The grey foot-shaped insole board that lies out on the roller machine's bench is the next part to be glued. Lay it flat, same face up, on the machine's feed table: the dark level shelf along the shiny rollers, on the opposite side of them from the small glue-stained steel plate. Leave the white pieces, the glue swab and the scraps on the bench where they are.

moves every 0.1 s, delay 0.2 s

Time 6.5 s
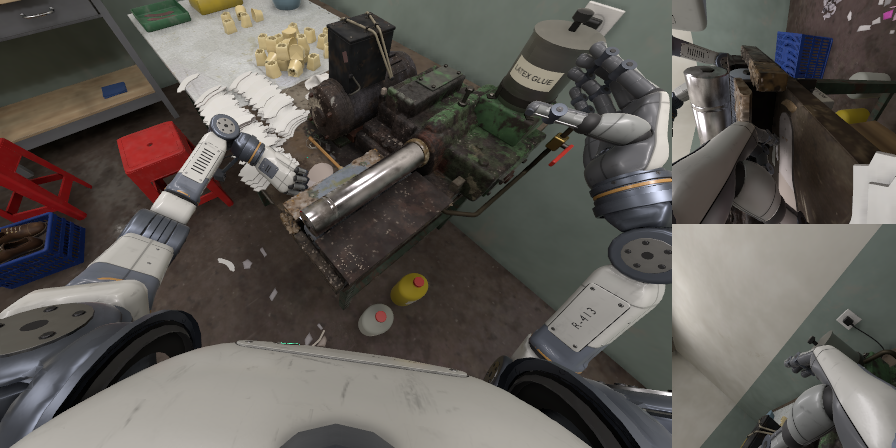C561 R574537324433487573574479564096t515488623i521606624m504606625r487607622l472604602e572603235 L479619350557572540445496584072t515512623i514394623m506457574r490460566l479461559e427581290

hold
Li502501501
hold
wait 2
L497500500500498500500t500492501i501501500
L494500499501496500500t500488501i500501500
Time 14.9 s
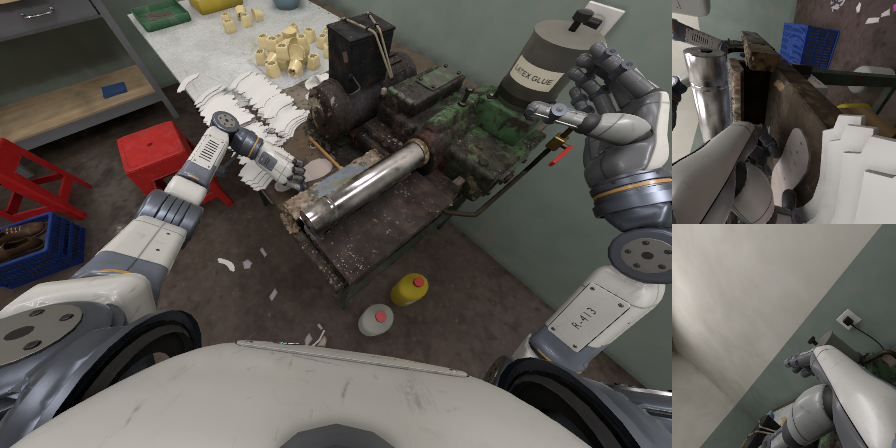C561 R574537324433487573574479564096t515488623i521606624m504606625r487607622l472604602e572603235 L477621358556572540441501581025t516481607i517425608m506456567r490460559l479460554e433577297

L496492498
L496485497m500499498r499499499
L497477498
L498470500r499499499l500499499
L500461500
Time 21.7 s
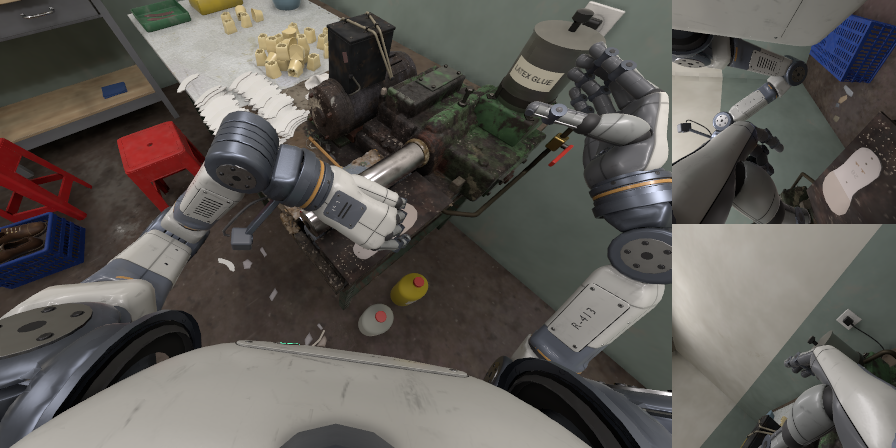C561 R574537324433487573574479564096t515488623i521606624m504606625r487607622l472604602e572603235 L520573296550572548430501571051t515499625i515407625m506457574r490460566l478460560e434583292

done
